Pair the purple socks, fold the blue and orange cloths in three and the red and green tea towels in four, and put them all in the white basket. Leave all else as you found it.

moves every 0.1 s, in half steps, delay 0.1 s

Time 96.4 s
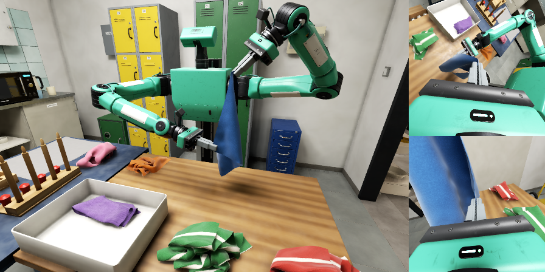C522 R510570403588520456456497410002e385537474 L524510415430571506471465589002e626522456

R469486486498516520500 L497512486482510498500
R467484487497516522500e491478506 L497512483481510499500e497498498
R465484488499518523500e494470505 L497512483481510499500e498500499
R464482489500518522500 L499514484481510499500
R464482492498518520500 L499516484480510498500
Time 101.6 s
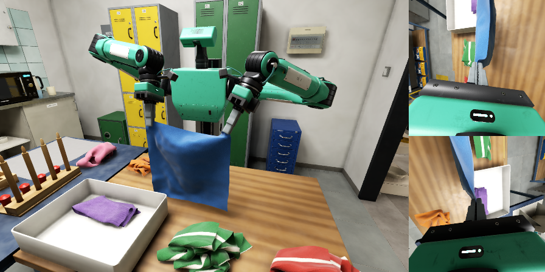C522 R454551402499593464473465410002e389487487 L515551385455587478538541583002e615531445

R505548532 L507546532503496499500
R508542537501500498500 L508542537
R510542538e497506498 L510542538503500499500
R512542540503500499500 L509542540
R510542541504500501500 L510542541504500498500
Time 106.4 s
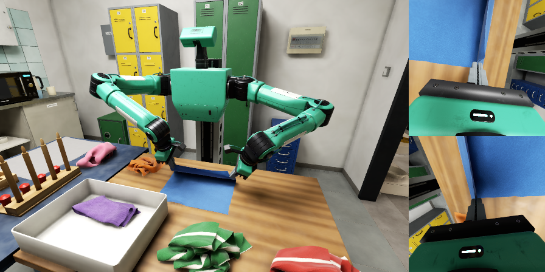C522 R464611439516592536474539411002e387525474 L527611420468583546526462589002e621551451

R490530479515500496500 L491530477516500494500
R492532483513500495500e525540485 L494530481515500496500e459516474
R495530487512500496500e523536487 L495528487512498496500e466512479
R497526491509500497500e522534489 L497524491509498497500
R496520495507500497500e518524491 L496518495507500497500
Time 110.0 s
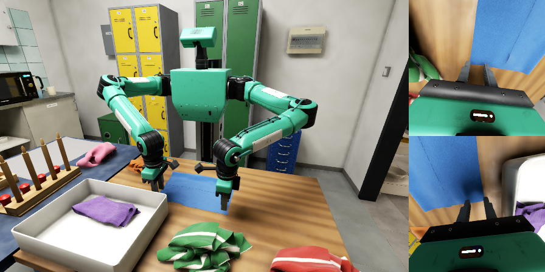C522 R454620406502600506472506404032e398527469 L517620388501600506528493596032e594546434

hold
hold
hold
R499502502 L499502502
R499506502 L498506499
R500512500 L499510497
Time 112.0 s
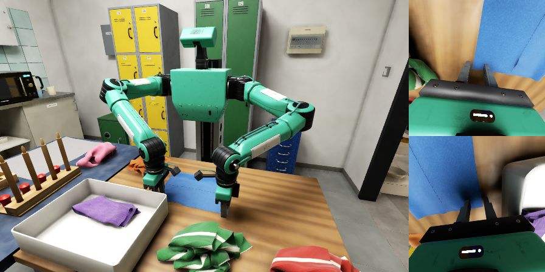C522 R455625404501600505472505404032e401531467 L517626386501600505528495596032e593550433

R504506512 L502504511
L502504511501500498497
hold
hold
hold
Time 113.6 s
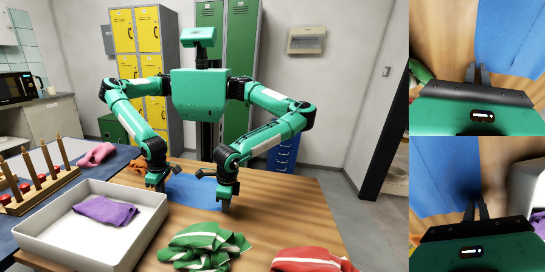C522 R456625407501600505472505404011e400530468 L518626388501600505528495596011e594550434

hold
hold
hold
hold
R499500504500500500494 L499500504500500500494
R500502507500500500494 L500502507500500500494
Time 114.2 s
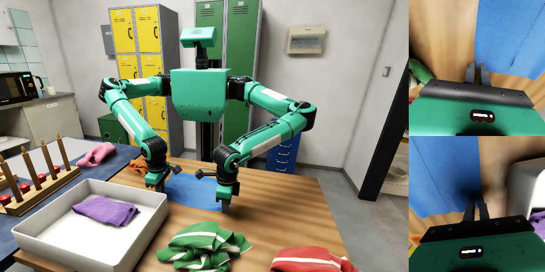C522 R456625407501600505472505404002e400530468 L518626388501600505528495596006e594550434

hold
hold
L501502503
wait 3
R501496506 L501494503
R502488508 L501486503
R502476511 L501474506
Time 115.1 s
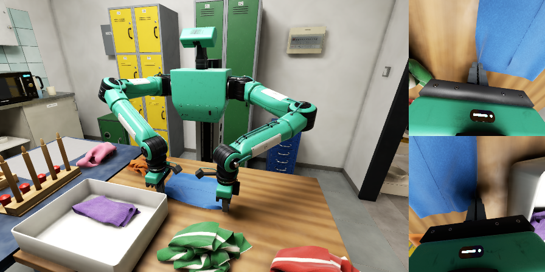C522 R456625408501600505472505404002e399529468 L518625389501600505528495596002e595549434

R501466516 L502464508
R502460521498500499500 L502458511497500501500
R503460524497500501500 L504458515
R505464528493498503500 L505462521494500501500
R508466530491500503500 L506466526491500503500
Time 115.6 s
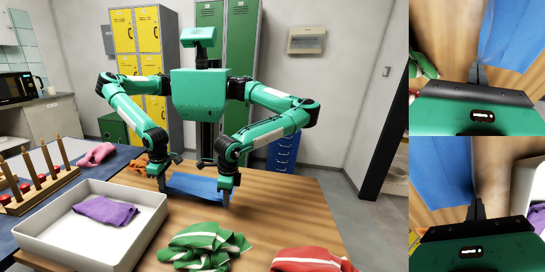C522 R457617412501600504472504404002e396524470 L519617391501600504528496596002e598546435

R509470533489500502500 L509472533488500504500
R508474535489500502500 L508476537488500504500
R508480537488500504500 L509480540487500505500e532486517
R510486538484500506500 L509484540484500506500e537486521
R512490540481500506500 L512488540482500505500e536496522
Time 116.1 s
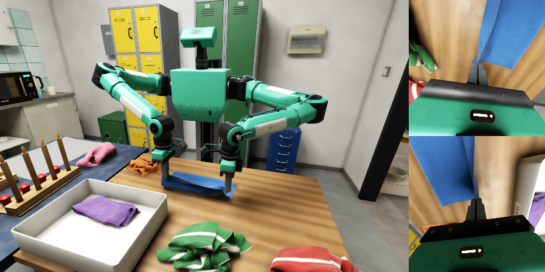C522 R460610421498600492472492404002e393512474 L521610400497600491528509596002e609542441

R510492541479500505500 L512492540479500505500
R510498541479500505500 L509498540479500505500
R509504540479500505500e518470502 L509506540479500505500
R508510537478500507500e527478497 L508510537478500507500
R509516536478500507500 L509516536478500507500
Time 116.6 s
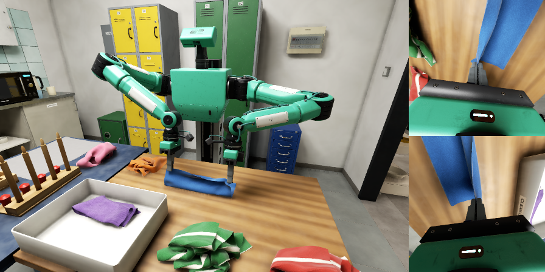C522 R462609430493597475473474407002e395504475 L524609409493596475527526593002e617543447

R509520533478500507500 L509522533478500507500
R507524532480500508500 L507524532479500505500
R507530529481500506500 L507526529481500506500
R505532525482500505500 L506530523482500505500
R504530522485500504500 L504530519485500504500
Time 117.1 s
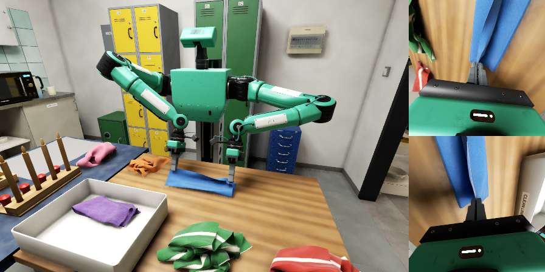C522 R465616438487589456475454415002e403507471 L527616417487588455524547585002e624549454

R504524515488500504500 L501524516488500504500
R502520511491500503500e518518488 L502518511492500502500
R500514507 L502514508494500501500
R499506504497500501500
hold
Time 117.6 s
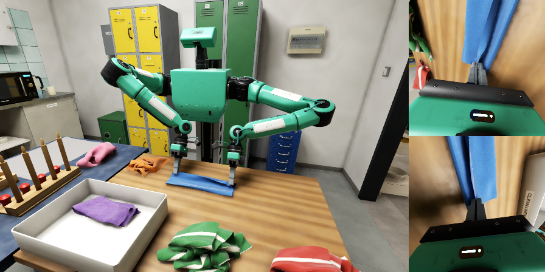C522 R466621441485584448477446419002e407511469 L527622420485584448523554581002e625552455

hold
hold
R499496504500500500520 L499496504498500499520
R502492508 L500494507
R502492511 L501492513
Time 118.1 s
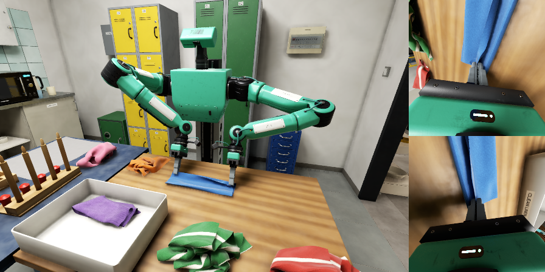C522 R466621442485584448477446419012e407511468 L527622420485584447523555580012e626552455

R501494513 L504492512
R500496510
L499498504
hold
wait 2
R502496511500500500512 L501496513502500501512
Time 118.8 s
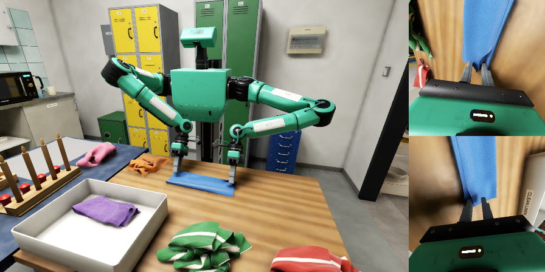C522 R466621443485584448477446419022e407511469 L528621422485584447523555580022e626552456

R504496522501500498500 L506494523e505494506
R507494536504500498500 L511492537504500498500e510490507
R508492545506500499500 L514492543507500497500e510492510
R507488536509492501500 L514488536511492502500e511494512
R503486524513482502500 L514484522515482506500e512486508
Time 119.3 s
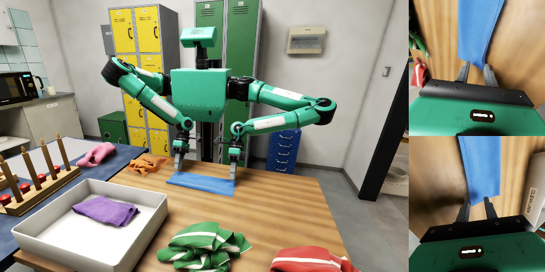C522 R468619451486586451477449417034e408509469 L530619430486586451523551583034e629550459

R498480511515474503500 L514480512519476508500e507486507
R491480506515470506500 L509478504518472510500
R488476504515468506500 L509476501518472510500
R486476503515468506500e485454526 L508476498518472510500
R486478503515470506500e486458524 L508476498518470510500
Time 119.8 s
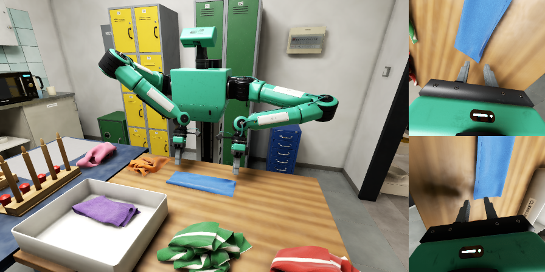C522 R467615453492591459499459409034e404501473 L533615431488591461501540592034e631548460

R486480503515470506500e471480521 L506480499519470511500
R487482501515468506500e461498517 L504482498519472511500
R488486499514468505500e473498515 L501486498518472510500
R493494500512468504500 L499492497516470509500
R497496498509468504500 L501498496514468507500
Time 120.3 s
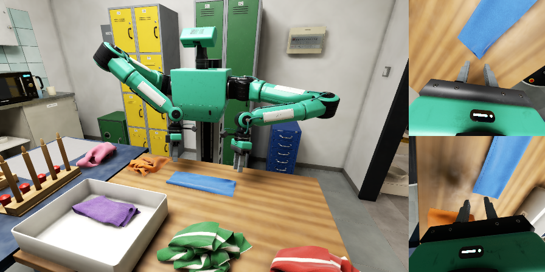C522 R464610452497596471527473408034e397495478 L535610430488596474473522594034e632545462

R499498494506466502500 L499500494514468505500
R500500493504466501500e476518503 L496500492514468505500
R498502492506468499500e464532502 L493500493512468504500
R497502491506468499500 L494502491512466504500
R499502487506466499500 L492502490512466504500
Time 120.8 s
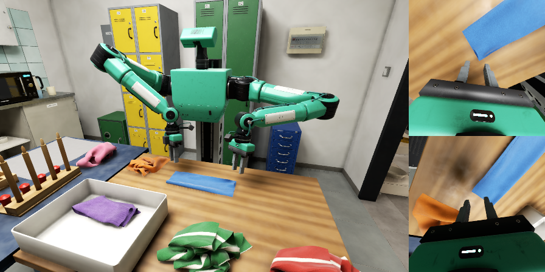C522 R463610450504598478557480420034e391499480 L534610428490598484443508582034e630546459

R500502486504466501500 L492502487514468505500
R500504483504466501500 L490504486514468505500
R498508482506466499500 L489506485512468504500
R498510479506466499500 L487508484512468504500e479502481
R498510479504466501500 L485510483512466504500
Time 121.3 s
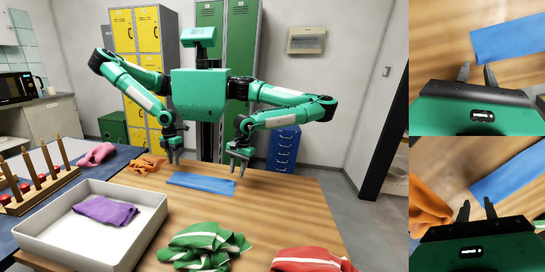C522 R464612446510598485577483438034e389502480 L532612424490599492423497563034e627548456

R500512478504466501500 L484512481512466504500
R500514478504468501500 L484514481512468504500
R498514479503472499500 L484514484512472504500
R497512483503476499500 L485512487509478504500
R499510487503482499500 L488508489506482502500
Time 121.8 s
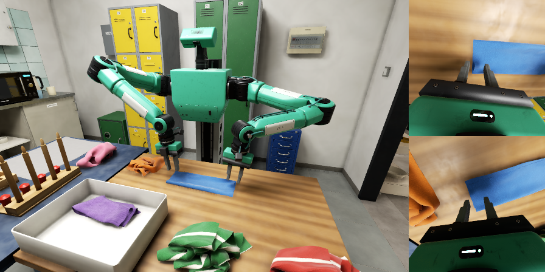C522 R463616439513599493592486463034e387509478 L529616419488599501408488537034e622550452

R500506493503486499500e506514492 L491506492504488501500
R499504497 L495502497502494501500
hold
hold
hold
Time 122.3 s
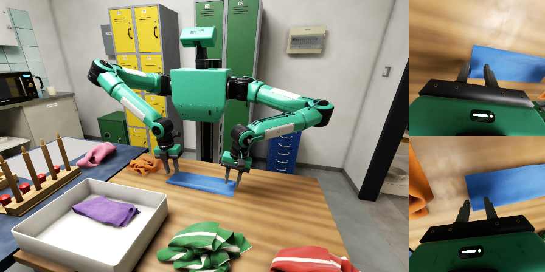C522 R463618437513599497595486472034e388512476 L527618417486599503405486528034e620551450

R498500506 L501500506
R499504509 L502504508
R499508512500502500500 L505510511500502500500
R500512514 L504512512500504500500
R501516513498504499500 L504516512
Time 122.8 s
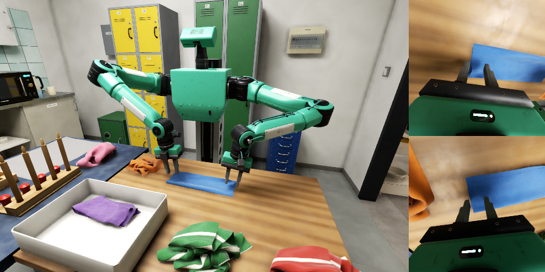C522 R463619438513599496595486472034e388513476 L527619418486599503405486528034e621551451

R500520510 L503520509501504498500
R498518506 L501520506
R498516503 L498516503
R499512502 L499510502
R501508503 L501506503
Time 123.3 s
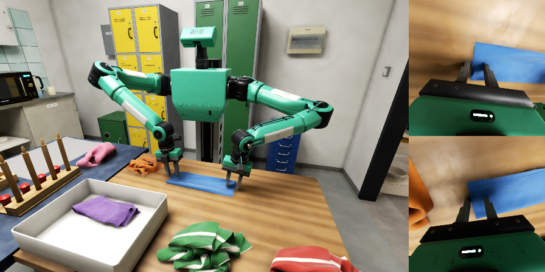C522 R463624440514599496594486470034e388515476 L528624419487599505406486531034e621553451

L501502503
hold
R501502503500500500500 L499502502
hold
R501502503500500500489 L499502502500500500489
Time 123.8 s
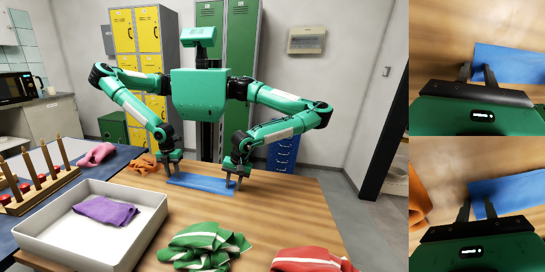C522 R463624440513599495594486470034e388515475 L528625419487599504406486531034e621553451

R504502501 L495502504
R510502500 L489502505
L489500505
R504500501
hold
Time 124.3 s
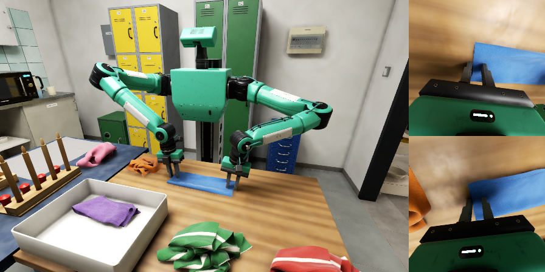C522 R465625440513599496594487470023e390516474 L527625420488599504406487531023e620554451

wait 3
R506500499498500499489 L492500504499500502490
R509500497 L488500506
hold
R502498501 L495498504502498501497
hold
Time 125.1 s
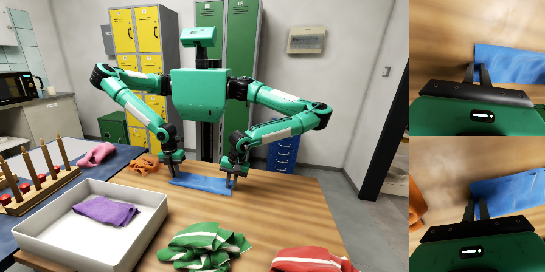C522 R466625439513599495594486470012e391516474 L526625420487599504406487531014e619554450

L499498502500500500500
L499498502
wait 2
R499498502500500500494 L499500502500500500489
R502498501500500500494 L495500504
R506500499 L492498504
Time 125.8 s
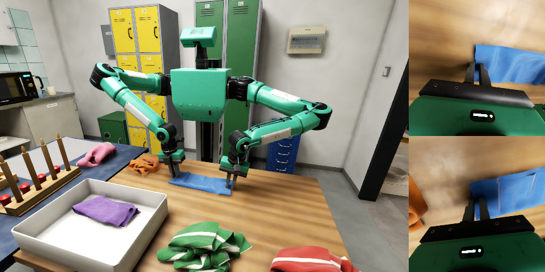C522 R466625439513599495594486470006e391516474 L526625420487599504406486530009e619554450

R504504501 L495508507
hold
hold
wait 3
R496502502 L502510504
R492502504 L505508503
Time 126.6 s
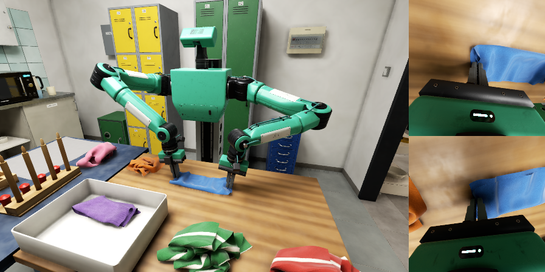C522 R467624439513599495594486470005e391516474 L525624420487599504406486530002e619554450

R489502505 L509506501
R487502505 L512506501
R488502506 L510506500
R489502505 L507504500
L506504502
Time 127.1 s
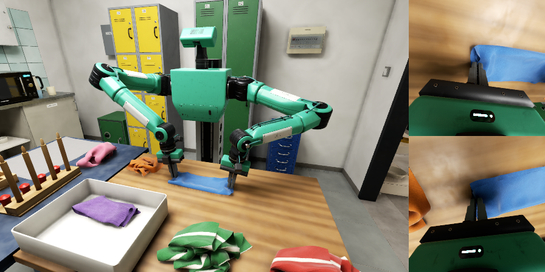C522 R465624440513599495594486470005e389516475 L526624420486599504406485530002e620554451

hold
hold
hold
R501500503501500503537 L501502503499500497540
R502496501502500504500 L501500503499500494500
R504492501503500507500 L496494502497500493500
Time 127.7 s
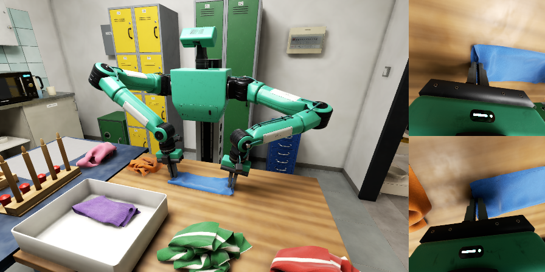C522 R464624440513599495594486470017e389516475 L527624420487599504406486530015e620554451

R504488501502500508500 L493488503496500492500
R506486502503500509500 L492486504495500489500
R506486502502500511500 L492486504496500488500e478490480
R506486502503500509500e531484490 L493488503498500489500
R504488501502500508500e525486493 L495490504498500492500
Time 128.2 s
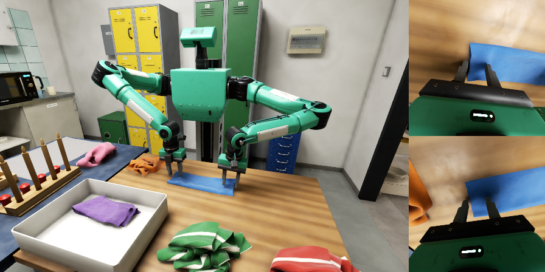C522 R466621439504600498595495470042e396512472 L526621420496600501405496531042e615552447

R503490502501500506500 L496492502499500494500
R502494504502500504500 L496494502498500496500
hold
R499498502
hold
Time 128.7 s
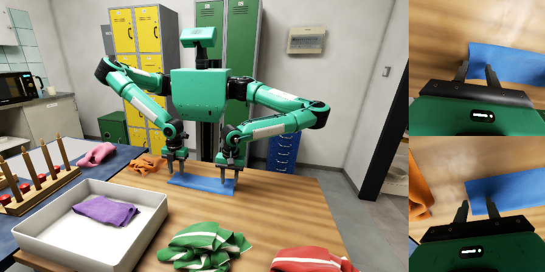C522 R467620439500600500595500470042e399511472 L525620420500600500405500531042e614551445

hold
R502500501499500502505 L498498503500500500505
R507500500 L495498504
R513502499 L494500505
R513504499 L491504506
R512510501 L491510506
